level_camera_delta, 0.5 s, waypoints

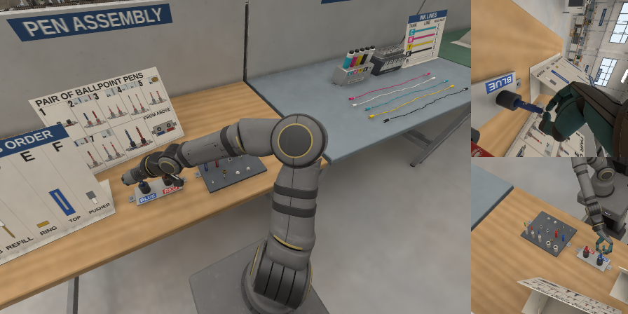R -321 511 387, -44 64 63, -82 0 -57, 0, tips 14 29 90, 16 45 92, 5 37 60. Base. Camera 615, 0 74 67, 100 0 0

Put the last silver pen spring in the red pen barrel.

R502497501500500500507t500496500i499508500m500500502 B500500500
